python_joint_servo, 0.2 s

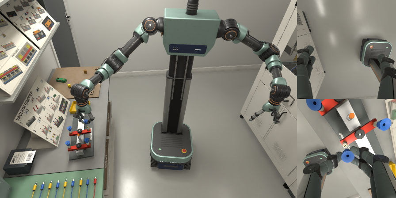R joints 28 43 63 -147 96 -96, 499 -584 164, -2 -7 -100, -22 -97 7, 12, tips 0 -15 145, 12 15 146, -12 14 146. L joints -14 64 100 -117 81 -81, 378 505 137, 0 -1 -100, 0 -100 1, 126, tips 0 75 145, 12 -74 147, -12 -74 147. Torso joints 880. Base. Camera 1262 -162 1046, -75 -5 -66, -7 100 1
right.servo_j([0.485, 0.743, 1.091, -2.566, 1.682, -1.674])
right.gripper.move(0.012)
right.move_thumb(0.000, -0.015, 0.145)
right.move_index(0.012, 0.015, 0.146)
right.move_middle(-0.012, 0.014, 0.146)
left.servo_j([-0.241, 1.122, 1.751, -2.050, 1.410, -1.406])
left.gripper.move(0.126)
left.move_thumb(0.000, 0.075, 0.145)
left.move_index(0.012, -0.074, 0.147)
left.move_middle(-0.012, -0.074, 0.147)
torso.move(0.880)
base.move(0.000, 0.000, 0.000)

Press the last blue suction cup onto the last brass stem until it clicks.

right.servo_j([0.484, 0.743, 1.096, -2.565, 1.684, -1.671])
right.gripper.move(0.000)
right.move_thumb(0.000, -0.005, 0.141)
right.move_index(0.012, 0.007, 0.143)
right.move_middle(-0.012, 0.007, 0.143)
left.servo_j([-0.236, 1.117, 1.745, -2.054, 1.413, -1.413])
base.move(0.000, 0.000, -0.001)
